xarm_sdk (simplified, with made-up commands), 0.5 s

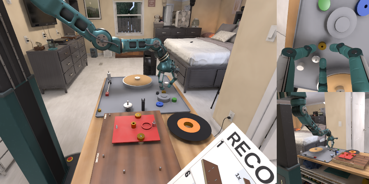R 658 84 57, 0 0 -100, -99 14 0, 37, tips 0 -27 152, 24 14 153, -23 13 152. Base. Camera 445 -671 423, 7 88 -47, 100 -8 -1
arm.set_servo_cartesian([657.6, 84.1, 57.1, 179.7, -0.2, -98.2])
arm.set_gripper_position(212)
arm.move_thumb(0.0, -26.5, 152.0)
arm.move_index(23.7, 13.7, 152.8)
arm.move_middle(-22.9, 13.2, 152.2)
base.move(0.0, 0.0, 0.0)

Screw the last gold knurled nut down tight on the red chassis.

arm.set_servo_cartesian([661.1, 90.0, 50.4, 180.0, 0.2, -96.5])
arm.set_gripper_position(211)
arm.move_thumb(0.0, -26.7, 152.1)
arm.move_index(23.9, 13.2, 152.8)
arm.move_middle(-22.2, 12.9, 151.5)
